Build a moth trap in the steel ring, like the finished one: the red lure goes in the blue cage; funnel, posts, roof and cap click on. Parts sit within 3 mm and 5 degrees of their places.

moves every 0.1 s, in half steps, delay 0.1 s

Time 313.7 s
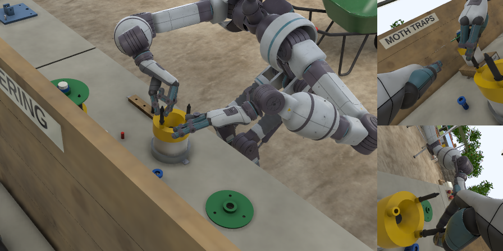C540 R496734551496581442595485473000t522545653i525572655m509556578e466732690 L533745525462591484585541534034t572372592i537326623m506310626e680750558

hold
R500504500502500499500
R500508500t502508497i501492497
R500510500502500501500t501503499i500497499
R500510500502500501500t500499500i500501500
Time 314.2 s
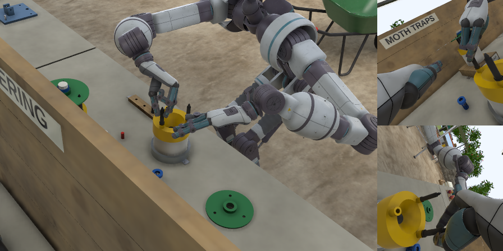C540 R496736551496582443595486472000t522544653i525573654m509556578e466733690 L533745525462591484585541534034t572372592i537326623m506310626e680750558

R500506500502500501500
Rt500499500i500501500
Rt500499500
Rt500498500i500501500
Rt500495500i499505500m500500502
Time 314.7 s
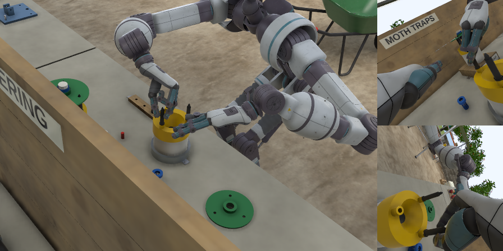C540 R496737551495582444595487472003t521542653i524575655m509556578e466733689 L533745525462591484585541534034t572372592i537326623m506310626e680750558

Rt500493500i499507500m500499507
Ri499505500m500498509
Rt500496500m500499509
Rm500500506
R500496500t500498500i499501500m500501505
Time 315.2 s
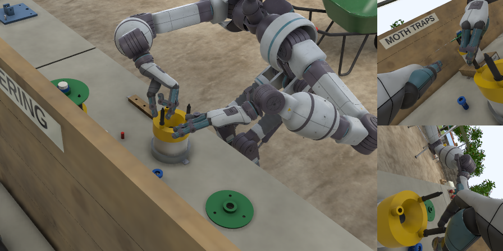C540 R496737551495582444595487472012t521535653i523581655m509554588e466733689 L533745525462591484585541534034t572372592i537326623m506310626e680750558

R500478506t500498500i499502500
R501458510e495472505
R500450516i500501500e492468510
R500456523m500500501
R494474545
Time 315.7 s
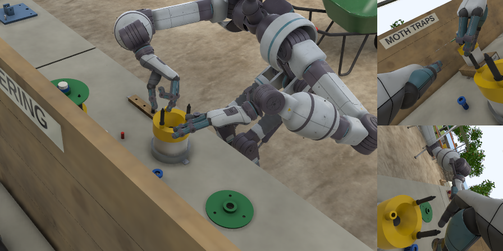C540 R496729554495582444595487472015t521533653i523583655m509555592e465728690 L533745525462591484585541534034t572372592i537326623m506310626e680750558

R489492565 L496498501
R481508590e461522583 L477488508500496500500
R482516598e461526592 L461476517500492500500
R484518583e470524579 L456476521498490501500
R491518558e482520555 L459484518498490501500
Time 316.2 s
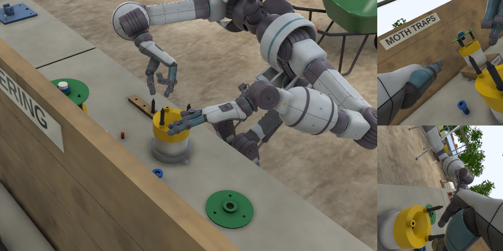C540 R492729575495582443595487472015t521533653i523583655m509555593e456732710 L527741528463591482583541538034t572372592i537326623m506310626e679735554

R495518541500498500500 L464492512499490502500
R494516537 L464492512499490502500e481356499
R491516542500500500500 L459494518501490502500e466376499
R490524553 L446494523499486502500e441376498
R487534564 L433498527499480502500e420378495
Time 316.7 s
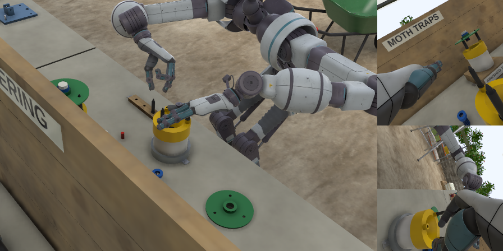C540 R491733586494582443595487472015t521533653i523583655m509555593e453737722 L516739531464591478578542547034t572372592i537325623m506310626e672699554

R486540570 L422502532499476502500
R485548575 L415510536497474503500
R486560578500500500500e495540586 L411520537497472503500
R486570577e498542592 L410532535497472503500
R487574572e503544586 L414542534497474503500
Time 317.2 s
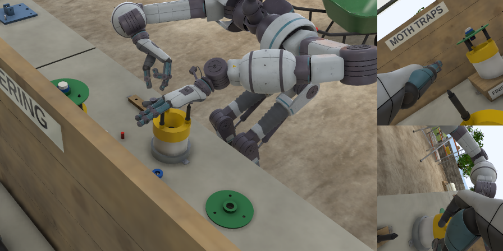C540 R487747606494581442595487472015t521533653i523583655m509555593e451747743 L495743540468589468564545563034t572372592i537325623m506310626e638674553

R491570557e507542569 L437550526497482503500
R494558539500498500500e508534550 L464552514499488502500
R499534519e505518526 L488540501
L499528498
L502522499
